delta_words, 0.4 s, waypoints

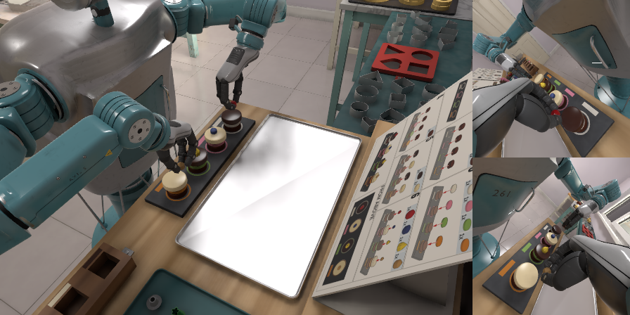R -146 499 501, 1 100 0, 48 0 88, 10, tips 15 34 124, 21 59 125, 4 59 124. L -37 499 717, 0 100 -1, 62 0 79, 11, tips 16 -35 124, 21 -61 125, 4 -60 125. Base. Camera 1403, -4 70 72, 100 6 0

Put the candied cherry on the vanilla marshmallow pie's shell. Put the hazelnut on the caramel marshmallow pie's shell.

R left 21 down 4 away 2 ccw 1 close 4t501501500i500497499m500500500 L left 8 down 5 away 10 tipaway 0 close 11t499494498i500503499m500502499 B500500500
